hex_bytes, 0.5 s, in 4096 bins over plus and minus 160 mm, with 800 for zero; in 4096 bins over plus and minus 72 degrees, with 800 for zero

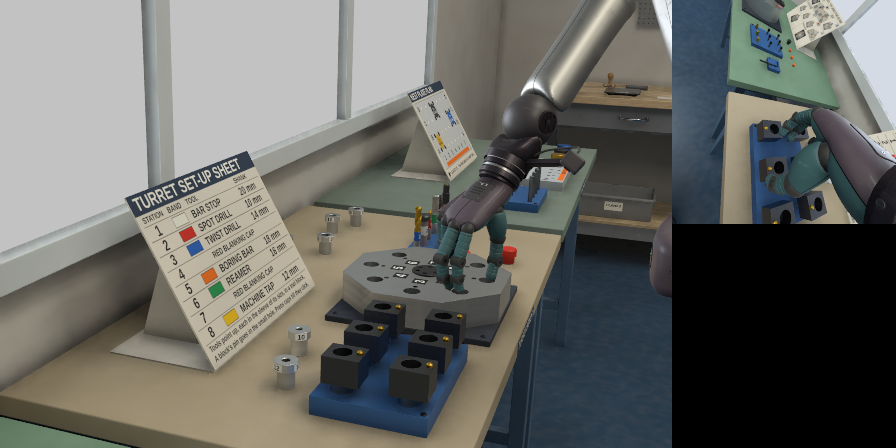R 201 392 1121, 0 100 1, -79 1 -62, 59, tips 15 10 124, 24 84 126, 6 84 125, -10 40 66, -22 39 60. Base. Camera 590, 1 27 96, 100 -2 0

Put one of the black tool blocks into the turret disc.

402544A297F780E53661C800800800800800800800800800800800800800800800800800800
